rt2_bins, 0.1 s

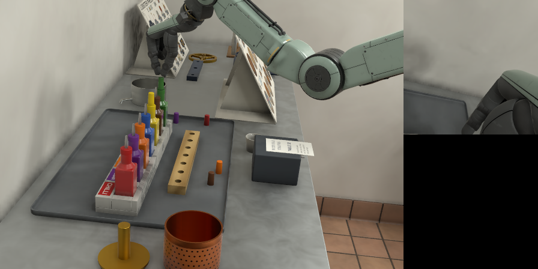R 786 -374 197, 4 -3 -100, 86 -50 5, 0, tips 20 46 148, 22 65 150, 8 52 89, -14 48 80. Base. Camera 567 943 594, 7 -91 -40, -99 -10 6

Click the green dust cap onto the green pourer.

0 128 128 128 128 128 128 255 128 129 128 128 128 128 128 128 128 128 128 128 128 128 128
